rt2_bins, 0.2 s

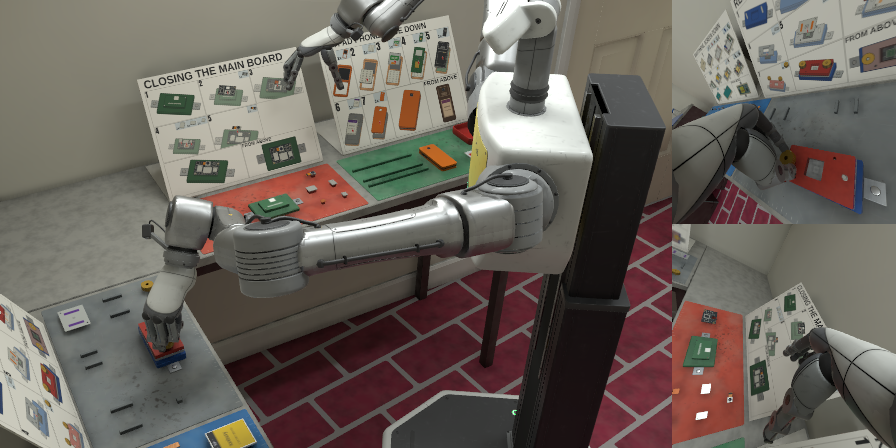R 484 -476 239, 0 0 -100, 100 0 0, 104, tips 9 -10 133, 25 112 135, 7 113 135, -11 113 131. L 681 232 51, 0 0 -100, -20 -98 1, 9, tips 16 -33 134, 17 -69 135, 7 -47 77, -11 -44 69. Base. Camera 279 1295 1096, 7 -81 -58, -100 -9 1

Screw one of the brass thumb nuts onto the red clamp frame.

0 127 129 129 128 128 128 0 128 128 128 128 128 128 128 128 128 128 128 128 128 128 128 128 127 44 255 128 129 129 127 128 128 128 128 127 128 128 127 128 128 128
